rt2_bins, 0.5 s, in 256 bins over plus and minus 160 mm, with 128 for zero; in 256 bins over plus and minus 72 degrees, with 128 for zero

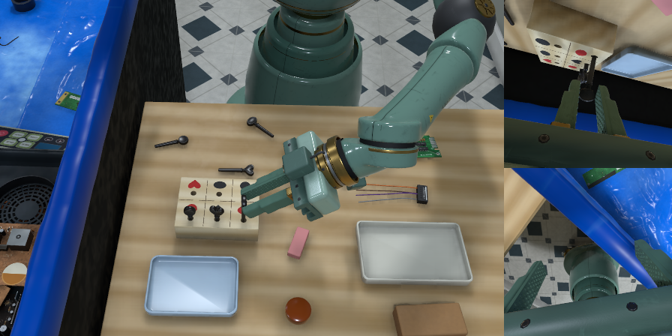R 520 -78 204, 0 0 -100, 0 -100 0, 110. L 735 306 86, 54 -63 -56, 76 65 0, 21. Camera 1094 542 721, -51 -34 -79, -57 82 2

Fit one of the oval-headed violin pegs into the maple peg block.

0 128 128 128 128 128 128 0 128 128 119 128 128 128 255
